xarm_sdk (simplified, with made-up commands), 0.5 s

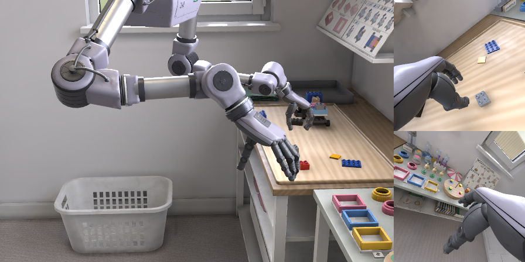R 397 -406 255, 0 0 -100, 100 0 0, 96, tips 15 -12 123, 26 105 124, 5 106 125, -16 106 122, -40 102 103. L 376 357 95, 0 0 -100, -91 -42 0, 44, tips 15 -18 124, 23 -76 125, 5 -77 126, -11 -40 66, -27 -38 60. Base. Camera 582 -1480 732, -29 90 -34, 95 31 -1
right.set_servo_cartesian([396.8, -406.4, 254.5, -180.0, 0.1, 90.0])
right.set_gripper_position(850)
right.move_thumb(15.0, -12.1, 123.1)
right.move_index(25.9, 105.4, 124.4)
right.move_middle(5.0, 106.3, 125.3)
right.move_ring(-16.1, 106.2, 121.7)
right.move_little(-39.7, 102.0, 103.2)
left.set_servo_cartesian([375.5, 356.6, 95.5, -179.9, 0.3, -65.0])
left.set_gripper_position(387)
left.move_thumb(15.4, -17.6, 124.2)
left.move_index(23.1, -76.0, 125.3)
left.move_middle(5.0, -76.5, 125.6)
left.move_ring(-11.3, -40.4, 66.1)
left.move_little(-27.0, -37.5, 59.9)
base.move(0.0, 0.0, 0.0)

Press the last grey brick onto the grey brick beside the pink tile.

right.set_servo_cartesian([396.9, -406.3, 254.5, -180.0, 0.0, 90.0])
right.move_thumb(15.0, -12.0, 123.1)
left.set_servo_cartesian([368.0, 323.7, 59.7, -180.1, 0.3, -64.3])
left.set_gripper_position(388)
left.move_thumb(15.4, -17.2, 124.4)
left.move_index(23.2, -76.1, 125.6)
left.move_middle(5.0, -76.5, 125.7)
left.move_ring(-11.3, -40.4, 66.4)
left.move_little(-27.0, -37.5, 60.0)
base.move(-0.1, 0.1, 0.0)
